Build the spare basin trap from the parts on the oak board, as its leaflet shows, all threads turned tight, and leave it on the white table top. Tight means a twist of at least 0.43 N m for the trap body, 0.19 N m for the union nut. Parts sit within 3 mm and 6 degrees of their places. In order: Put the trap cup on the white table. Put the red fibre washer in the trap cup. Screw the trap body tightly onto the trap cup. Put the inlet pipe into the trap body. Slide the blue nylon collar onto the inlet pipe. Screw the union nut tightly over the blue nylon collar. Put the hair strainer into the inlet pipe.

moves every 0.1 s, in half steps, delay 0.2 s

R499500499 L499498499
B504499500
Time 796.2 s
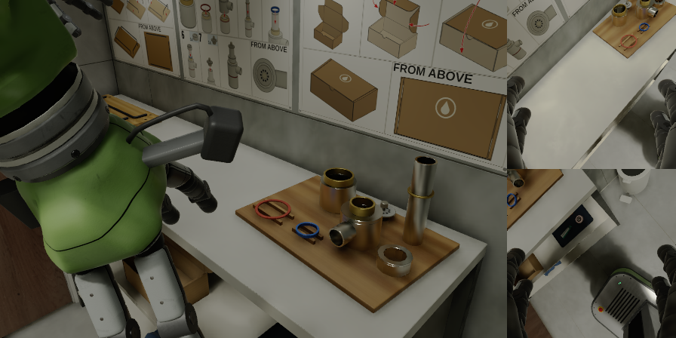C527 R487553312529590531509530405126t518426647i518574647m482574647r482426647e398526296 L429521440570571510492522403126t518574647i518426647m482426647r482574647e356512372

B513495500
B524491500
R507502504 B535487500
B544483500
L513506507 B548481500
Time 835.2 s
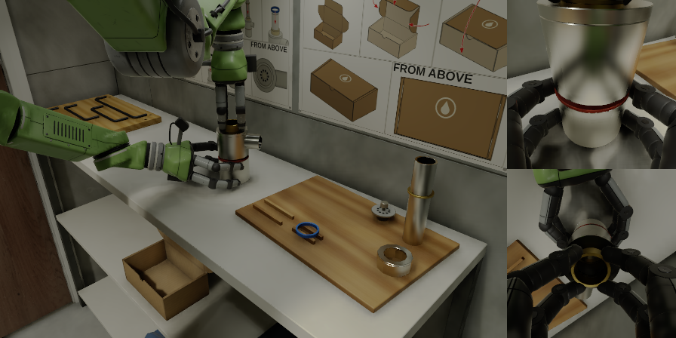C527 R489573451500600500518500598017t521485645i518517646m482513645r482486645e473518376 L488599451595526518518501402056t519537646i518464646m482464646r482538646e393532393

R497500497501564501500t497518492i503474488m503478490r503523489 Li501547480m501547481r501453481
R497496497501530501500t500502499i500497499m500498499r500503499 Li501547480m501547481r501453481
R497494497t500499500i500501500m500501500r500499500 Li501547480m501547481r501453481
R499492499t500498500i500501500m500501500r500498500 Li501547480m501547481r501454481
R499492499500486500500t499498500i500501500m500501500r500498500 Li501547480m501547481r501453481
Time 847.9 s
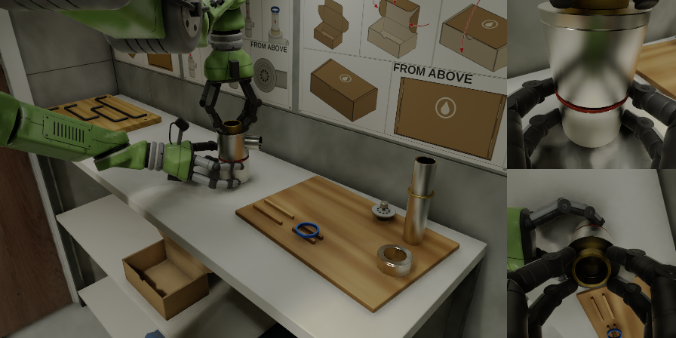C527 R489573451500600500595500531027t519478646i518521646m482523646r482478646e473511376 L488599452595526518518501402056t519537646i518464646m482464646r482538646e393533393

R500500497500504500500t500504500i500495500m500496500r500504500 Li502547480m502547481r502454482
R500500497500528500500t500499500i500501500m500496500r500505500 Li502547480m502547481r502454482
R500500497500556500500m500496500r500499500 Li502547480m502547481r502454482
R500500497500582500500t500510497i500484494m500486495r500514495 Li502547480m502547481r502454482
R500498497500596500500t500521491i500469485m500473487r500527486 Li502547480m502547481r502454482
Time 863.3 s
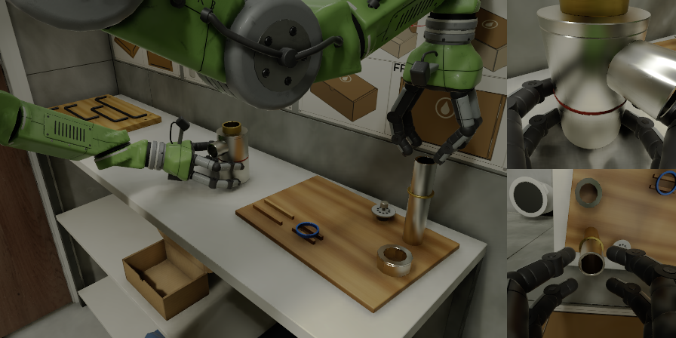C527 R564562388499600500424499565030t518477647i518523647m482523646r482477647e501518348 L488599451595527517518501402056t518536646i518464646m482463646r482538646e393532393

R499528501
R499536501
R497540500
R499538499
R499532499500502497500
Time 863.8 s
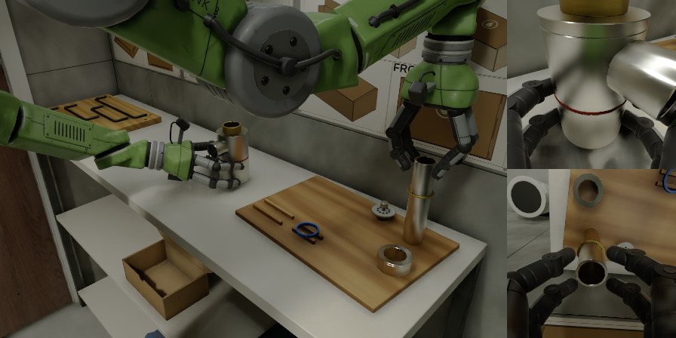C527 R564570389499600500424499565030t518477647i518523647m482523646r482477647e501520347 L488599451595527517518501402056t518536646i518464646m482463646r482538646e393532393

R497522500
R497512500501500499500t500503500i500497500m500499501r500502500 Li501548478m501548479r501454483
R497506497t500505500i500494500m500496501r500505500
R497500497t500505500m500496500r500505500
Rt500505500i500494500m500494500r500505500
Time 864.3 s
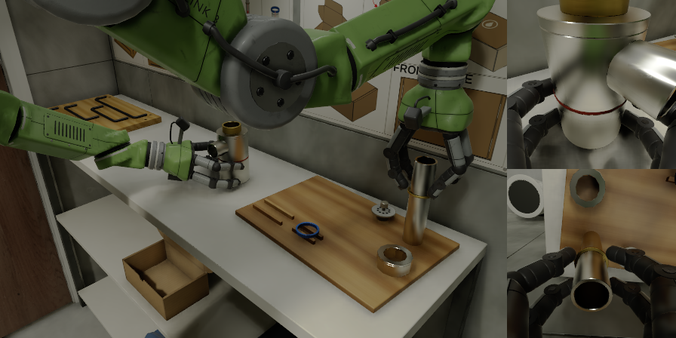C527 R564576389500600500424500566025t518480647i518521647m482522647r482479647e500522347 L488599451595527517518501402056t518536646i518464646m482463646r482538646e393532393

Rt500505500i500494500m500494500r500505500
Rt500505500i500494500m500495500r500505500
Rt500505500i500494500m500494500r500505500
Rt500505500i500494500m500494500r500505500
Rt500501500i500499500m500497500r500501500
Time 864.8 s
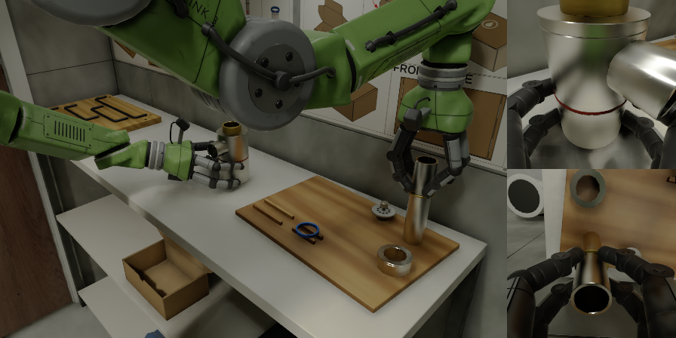C527 R564576389500600500424500566010t518487647i518513647m482515647r482485647e500522347 L488599451595527517518501402056t518536646i518464646m482463646r482538646e393532393

Rt500506497i500490495m500491496r500509496
Rt500512494i500482490m500482491r500518491
Rt500514493i500478489m500479489r500522489
Rt500509495i500485493m500484492r500518492
Rt499508496e501488501 Le512484514
R497492500
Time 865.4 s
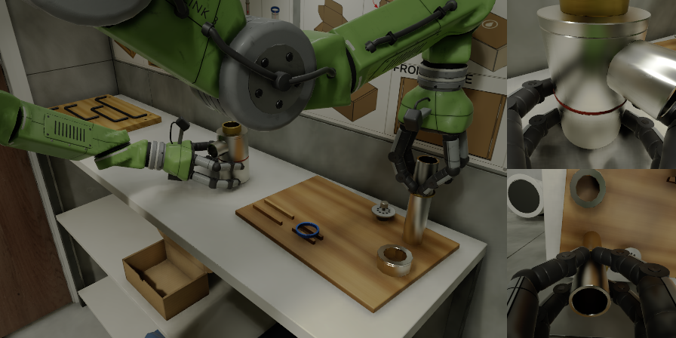C527 R564577389500600500424500566000t519492645i518507645m482511646r482487646e500522347 L488599451595527517518501402056t518536646i518464646m482463646r482538646e393532393

R497486500
R499476499
R499462499
R497454500t499508496i500485493m500484493r500518492
R494450503t499510495i500483491m500481491r500521490 Li501547478m501547480r501454483
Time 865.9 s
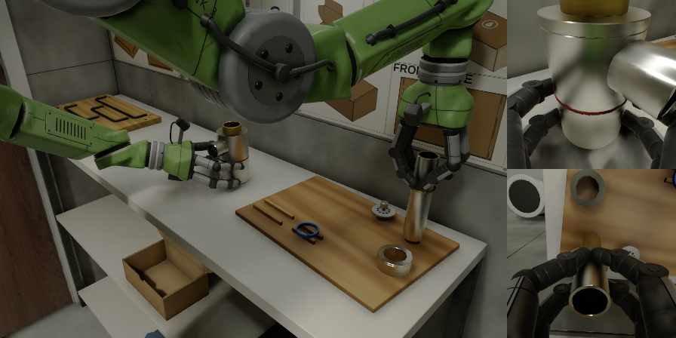C527 R564573389500600501424500566000t519492645i518507645m482511646r482487646e500520347 L488599451595526517518501402056t518536646i518464646m482463646r482538646e394530395

R476450516t499511495i500481490m500479490r500523489
R455452535t499512494i500480489m500478489r500524488
R437456550 Li501547478m501548479r501454483
R426462559
R422468563
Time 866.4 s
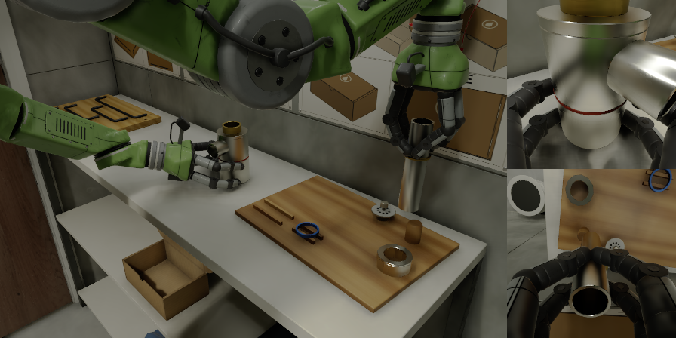C527 R558560394500600501425500566000t519493645i518507645m482510645r482488646e497517350 L488599451595527517518501402056t518536646i518464646m482463646r482538646e394530395

R420470565
R422474563e473478524
R422476563e473468524 Le501502501
R422476563e475472526
R422476563e476476530
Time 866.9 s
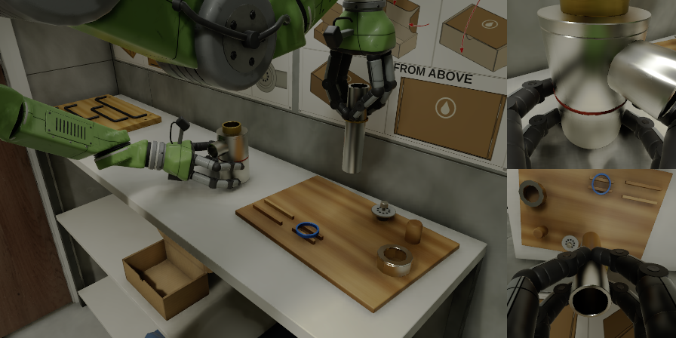C527 R537552412501600500425500566000t519493645i518507645m482510645r482488646e489512356 L488599451595526517518501402056t518536646i518464646m482463646r482538646e394530395

R423476565e478474531 Li501547478m501547480r501454483
R422480563501502501500
R422482563 Li501547478m501548479r501454483
R422480563
R423482562
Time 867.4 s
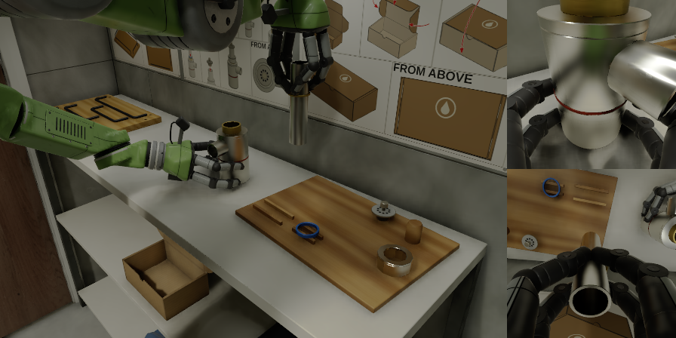C527 R516547430500600500425500566000t519493645i518507645m482510645r482488646e482507365 L488599452595526517518501402056t518536646i518464646m482463646r482538646e394530395

R423484562
R426486559
R431490553
R451496539
R471500522
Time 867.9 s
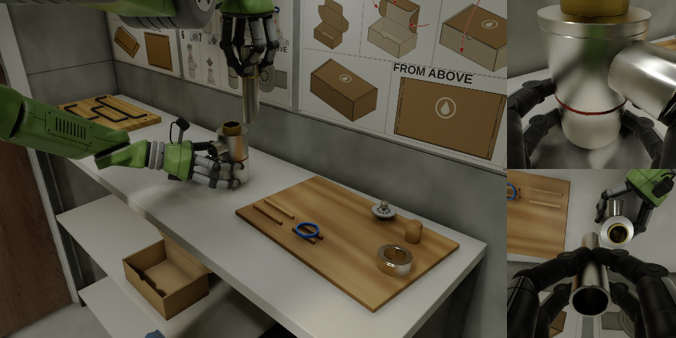C527 R495543447500600500425500566000t519493645i518507645m482510645r482488646e475503377 L488599452595526517518501402056t518536646i518464646m482463646r482538646e394530395

R486500509
hold
hold
hold
hold
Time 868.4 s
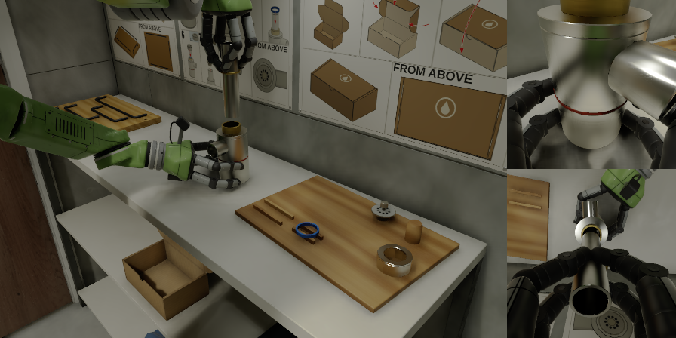C527 R489543452500600501425500566000t519493645i518507645m482510645r482488646e474502379 L488598452595526517518501402056t518536646i518464646m482463646r482538646e394530395

R500498497
R501498496
hold
hold
hold
R497500497
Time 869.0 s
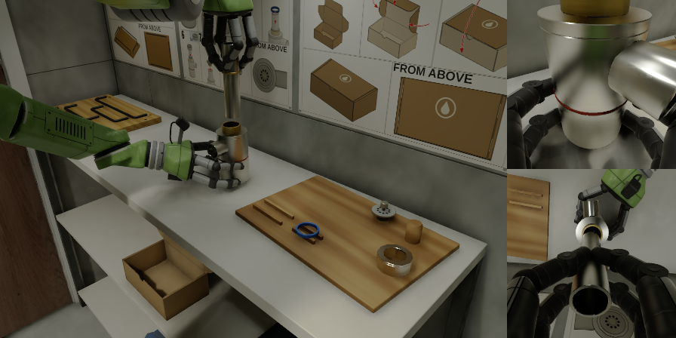C527 R490543452500600501425499566000t519493645i518507645m482510645r482488646e474503379 L488598452595526517518501402056t518536646i518464646m482463646r482538646e394530395

R494502494503500497500
R490504493504500496500
R489502492504500496500
R489502492506500494500
R491504492506500494500
R494508492504500496500
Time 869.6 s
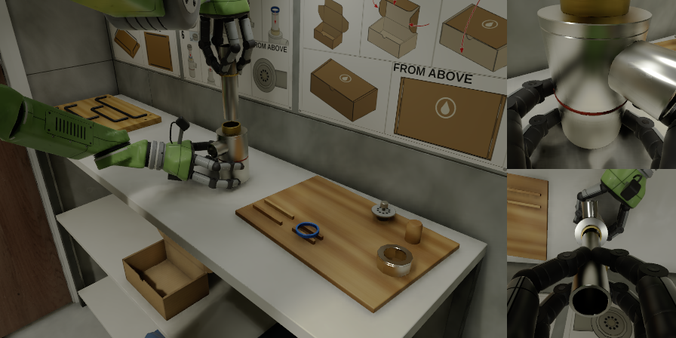C527 R488544451503600504425500566000t519493645i518507645m482510645r482488646e472506376 L488598452595526517518501402056t518536646i518464646m482463646r482538646e394530395

R496508493504500496500
R496508493506500494500
R496506493506500494500
R496508493504500496500
R496506496
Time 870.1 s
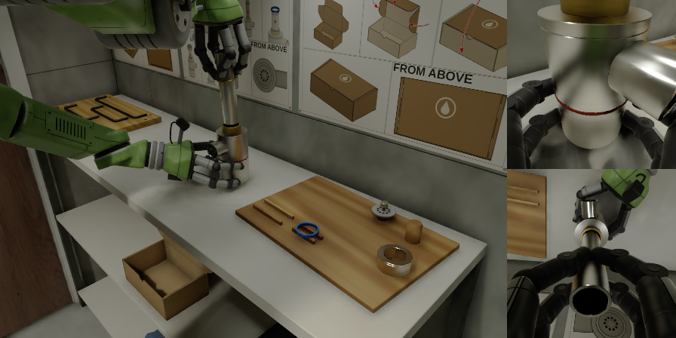C527 R487546450508599509425500566000t519493645i518507645m482510645r482488646e470511372 L488599452595526517518500402056t518536646i518464646m482463646r482538646e394530395

R497504497
R499502496
R497500494
R497498494
hold
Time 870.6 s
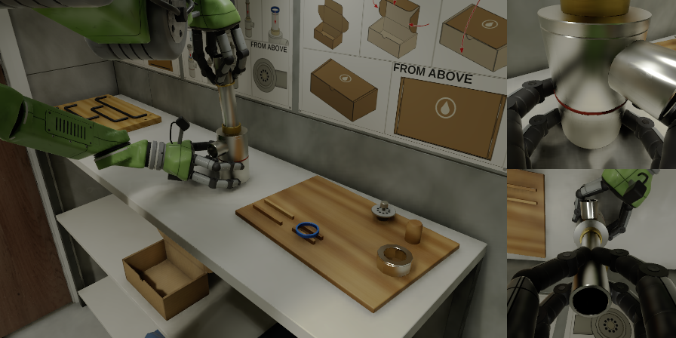C527 R486548449509599510425500566000t519493645i518507645m482510645r482488646e469512371 L488599452595526517518501402056t518536646i518464646m482464646r482538646e394530395

R501500501497500503500
R506500506493500507500
R509500508492500509500
R509500508492500509500
R506502506493500507500
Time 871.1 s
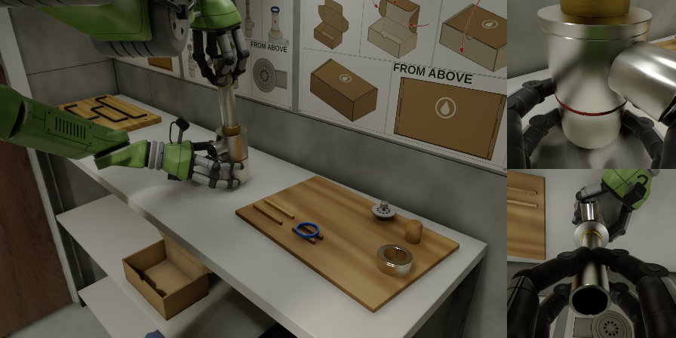C527 R487548450506600507425500566000t519493645i518507645m482510645r482488646e471510374 L488598452595526517518501402056t518536646i518464646m482464646r482538646e394530395

R503502503496500504500
R503506500
R501508499
R499510499
R499508499
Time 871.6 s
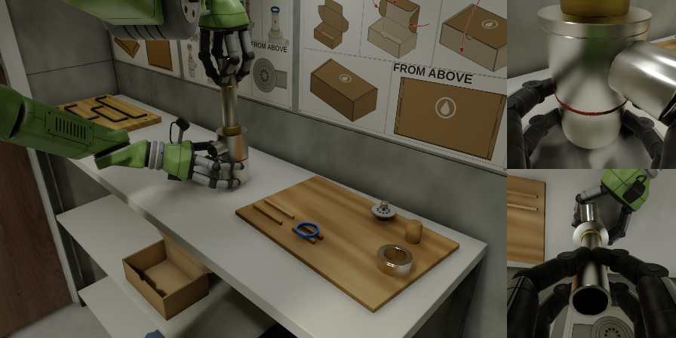C527 R488550451502600502425500566000t519493645i518507645m482510645r482488646e472508377 L488599452595526517518501402056t518536646i518464646m482464646r482538646e394530395

R500508497
R500504497
hold
hold
R499504499
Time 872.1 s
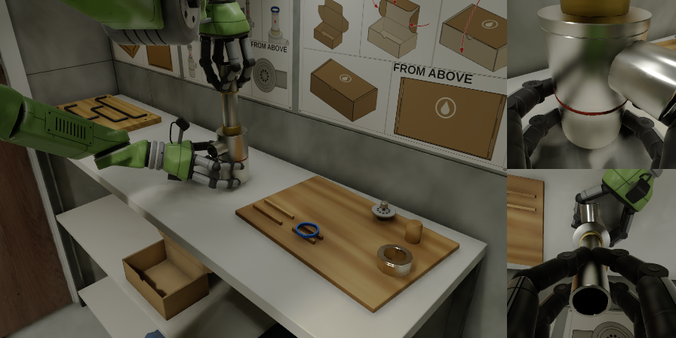C527 R488552451502600502425500566000t519493645i518507645m482510645r482488646e472509376 L488599452595526517518501402056t518536646i518464646m482463646r482538646e394530395

R499512499
R499522499
R500532497
R500540497
R500544497
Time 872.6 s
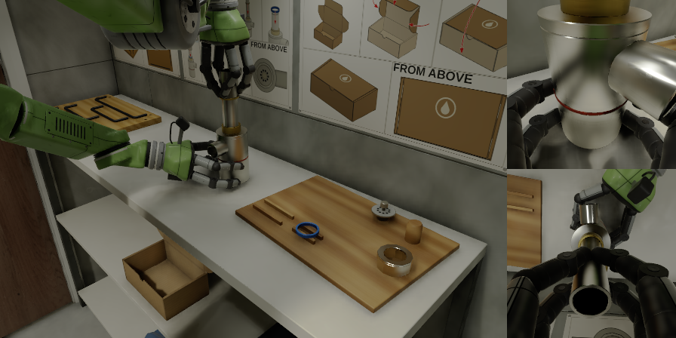C527 R488558451501600502425500566000t519493645i518507645m482510645r482488646e472511376 L488599452595526517518500402056t518536646i518464646m482464646r482538646e394530395

R500542497
R500538497
R497528497
R497516497
R500506497
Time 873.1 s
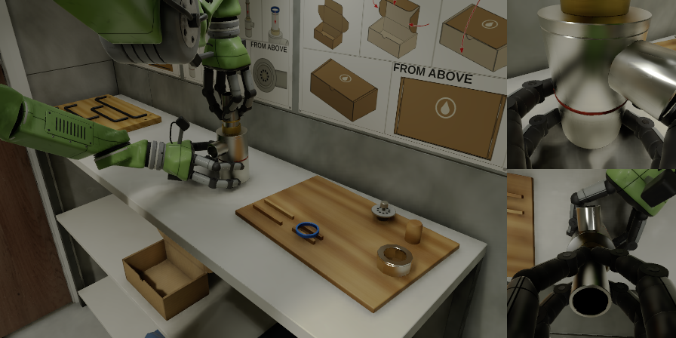C527 R488569451502600502425500566000t519493645i518507645m482510645r482488646e472514375 L488599452595526517518501402056t518536646i518464646m482464646r482538646e394530395

R500502497m500479489r500523489
R500500497500502500500t499505497i500488494m500487494r500516493
Rt499493500i500504499m500501498r500501498
Rt499485502i500515502m500511501r500491501
Rt499484502i500517502m500512501r500489501
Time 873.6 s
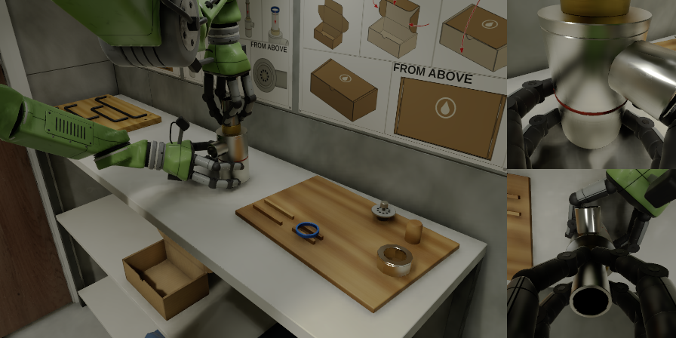C527 R488570451502600502426500567000t519491644i518507645m482512646r482487646e472515374 L488599452595526517518501402056t518536646i518464646m482464646r482538646e394530395

Rt500487502i500516502m500512502r500489501
Rt500496501i500508501m500506501r500494501 Lt500469491i501547479m501548479r501454483
R499498499i500502500m500502500r500498500
R499490499i500498500m500499500r500501500
R499480499t500501500
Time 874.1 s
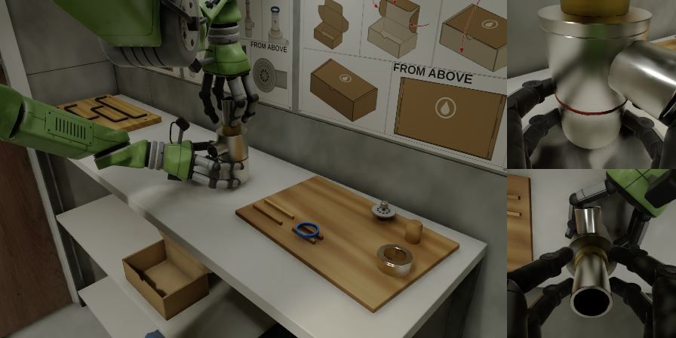C527 R488570451502600502426500567033t519476647i518525647m482524647r482476647e472515374 L488599452595526517518501402056t518536646i518464646m482464646r482538646e394530395

R500464497
R499450496
R500438494
R504436487500502500500
R521462462500504500500
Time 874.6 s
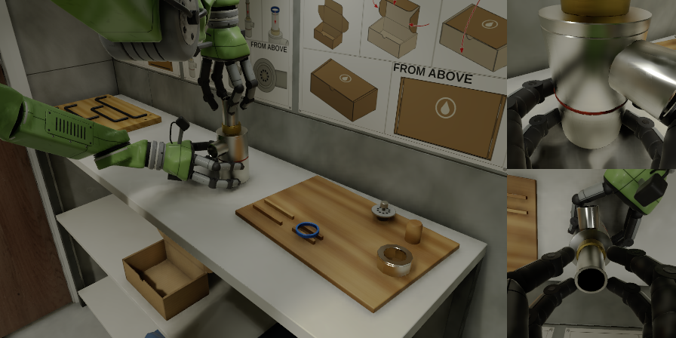C527 R488559451502600503426499567030t518477647i518523647m482523647r482477647e472512375 L488599452595526517518500402056t518536646i518465646m482464646r482538646e394530395

R539492432497506500500
R547518417497508500500
R547536417500508500500
R544548420500506500500
R544552423497506500500
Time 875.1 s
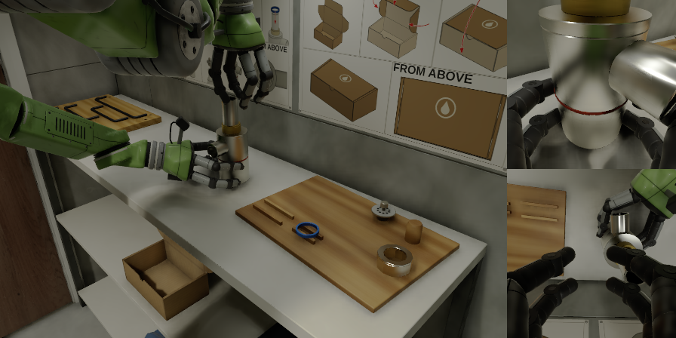C527 R497558434502600503430499571030t518477647i518523647m482523647r482477647e474517362 L488599452595526517518501402056t518536646i518465646m482464646r482538646e394530395

R543554424497506500500
R541554426500508500500
R540556427500508500500
R540556427499506499500
R539558429499506499500
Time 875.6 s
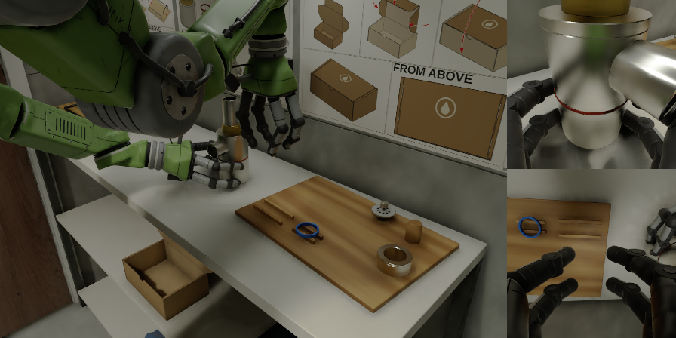C527 R509573414501600503434499575030t518477647i518523647m482523647r482477647e474527345 L488599452595526517518500402056t518536646i518465646m482464646r482538646e394530395

R537560430500506500500
R536558437501506499500
R529552444501506499500
R519538463499504499500
R511524477499502499500
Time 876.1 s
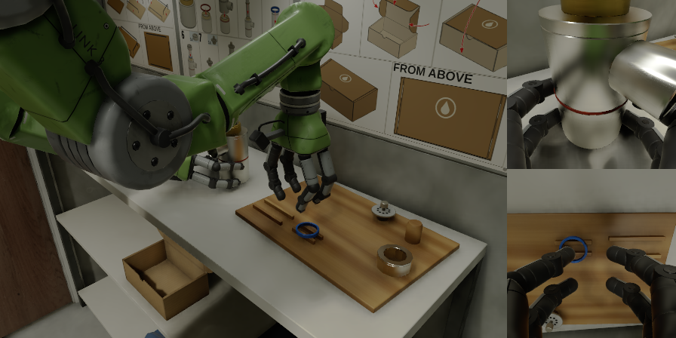C527 R520589396501600503439498579030t518477647i518523647m482523647r482477647e471532334 L488599452595527517518500402056t518536646i518465646m482464646r482538646e394530395

R504512490
hold
hold
hold
hold
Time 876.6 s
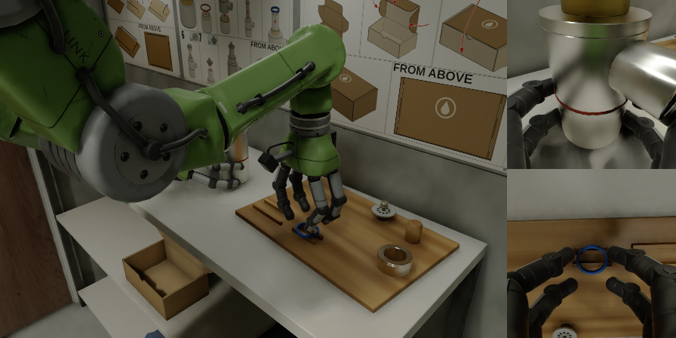C527 R521593394501600502439499579030t518477647i518523647m482523647r482477647e471532333 L488599451595527517518500402056t518537646i518465646m482464646r482538646e394530395

hold
R497498500
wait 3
R500500500
R501504501
R503510500500502500500
R503516500499502501500
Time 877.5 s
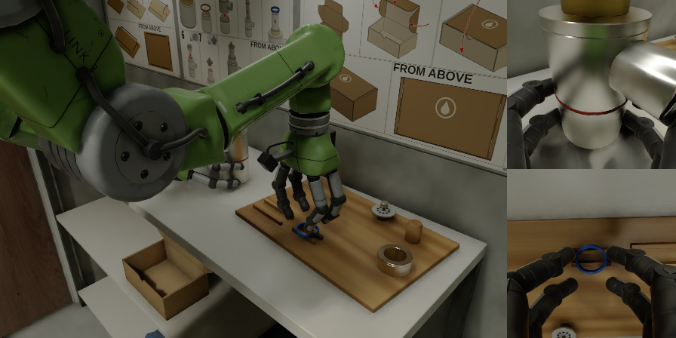C527 R521593394501600502439499579030t518477647i518523647m482523647r482477647e471532333 L488599451595527517518500402056t518537646i518465646m482464646r482538646e394530395

R500518500
R497516500499500501500
R497512500
R499508499t500504500i500497500m500497500r500503500
Rt500506500i500495500m500495500r500505500
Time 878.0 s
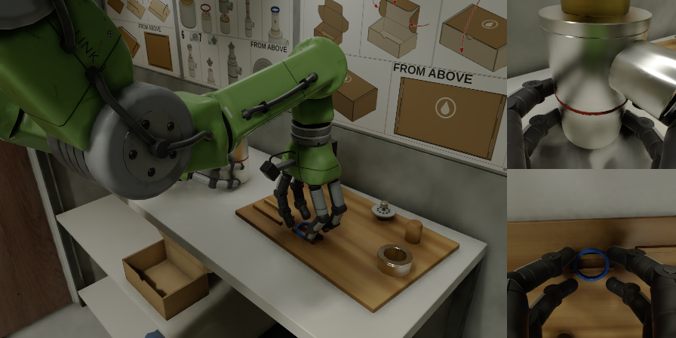C527 R522598394500600501440499580030t518477647i518523647m482523647r482477647e472532335 L488599451595527517518500402056t518537646i518465646m482464646r482538646e394530395

Rt500506500i500495500m500495500r500505500
Rt500506500i500495500m500495500r500505500
Rt500501500i500499500m500499500r500502500
Rt500505498i500493498m500493498r500507498
Rt500509496i500487495m500486495r500513495
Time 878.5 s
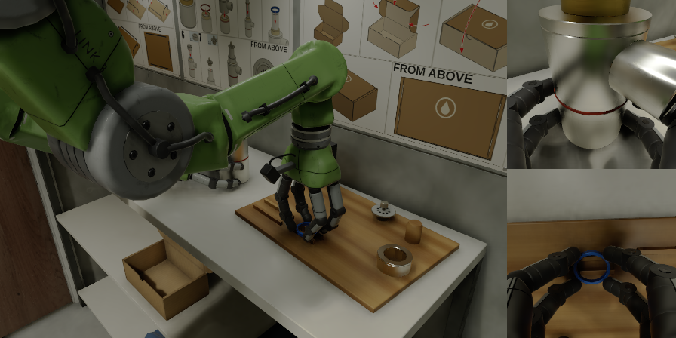C527 R522598394500600501440499580021t519483648i518519647m482519647r482481647e472533334 L488599451595527517518500402056t518537646i518465646m482464646r482538646e394530395

Rt500513495i500482493m500482493r500517493
Rm500483493
Rt499508497i500487495m500487495r500513495
R499502499t499508497i500486494m500486494r500514494
Ri500485494r500515494
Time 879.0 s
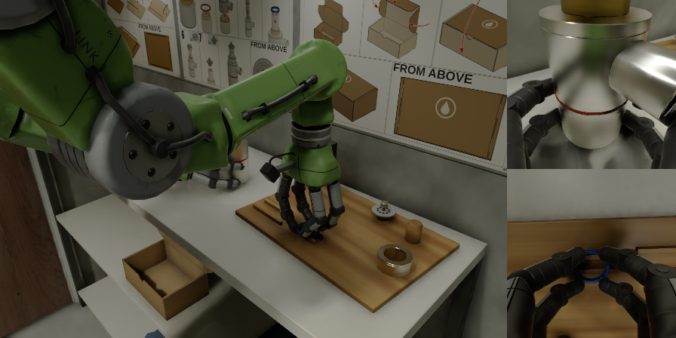C527 R522598394500600501440499580012t519488645i518515646m482515646r482484646e472532335 L488599451595526517518500402056t518537646i518465646m482464646r482538646e394530395

R499500499
R499494499
R499482499t499506497i500487495m500488495r500513495
R497464503t499505498i500490496m500491496r500510496
R489440514
R481420529i500489496m500490496r500511496
R472416543t499507497i500488495m500489496r500513495
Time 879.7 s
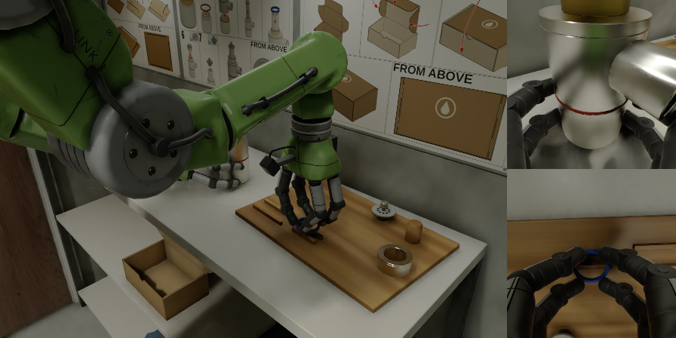C527 R521592395500600501440499580012t519487645i518515646m482515645r482484646e472531335 L488599451595527517518500402056t518537646i518465646m482464646r482538646e394530395

R465420558t499508496i500486494m500487495r500514494
R460426567t499509496i500485494m500486495r500515494
R457432573e512464554
R456438574t499507497i500488495m500489495r500513495
R453444577t499506498i500490496m500491496r500511496
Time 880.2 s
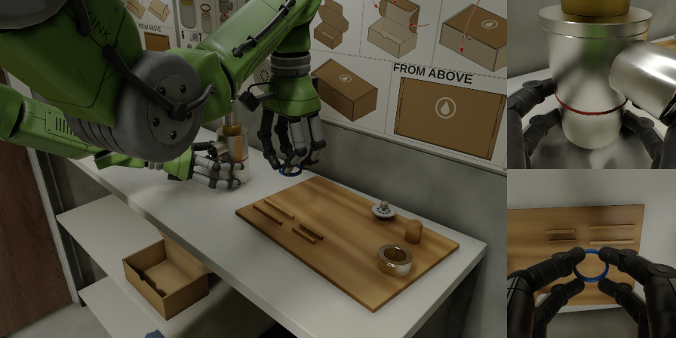C527 R513571410501600501440500580012t519487645i518515646m482514646r482484646e475525346 L488599452595526517518500402056t518537646i518465646m482464646r482538646e394530395

R453450580
R452454581t499505498m500491497r500510496
R450460583
R450464586t499507497i500489495m500490496r500512495
R450474583t499508497i500487495m500488495r500514495
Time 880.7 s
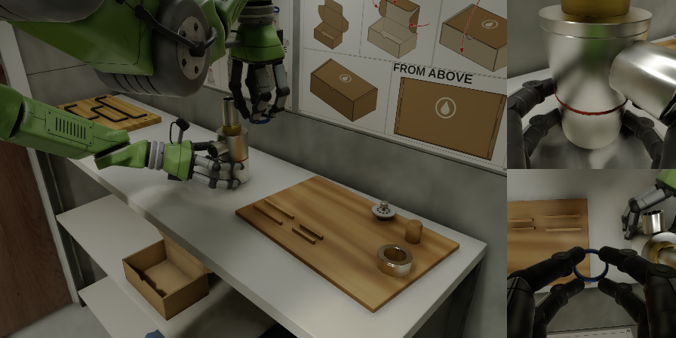C527 R500557432501600500440500580012t519487646i518515646m482514645r482484646e475515364 L488599452595527517518500402056t518537646i518465646m482464646r482538646e394530395

R454486573t499509496i500485494m500486494r500515494
R470500549503500500500
R485512524
R494510509
Rt499507497i500488495m500489496r500513495
